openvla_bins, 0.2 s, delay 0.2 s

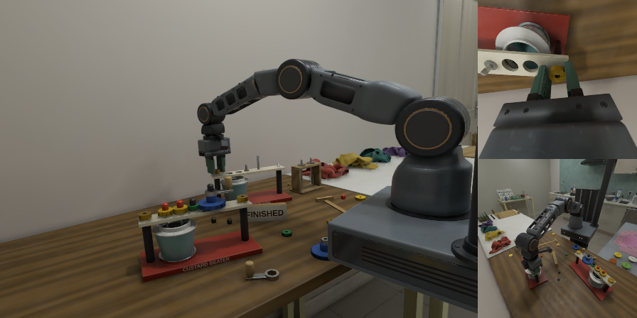R -77 34 1037, 7 98 19, -84 16 -52, 27. Base. Camera 365, -6 -98 -19

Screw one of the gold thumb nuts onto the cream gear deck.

128 128 128 133 200 143 47 128 128 128
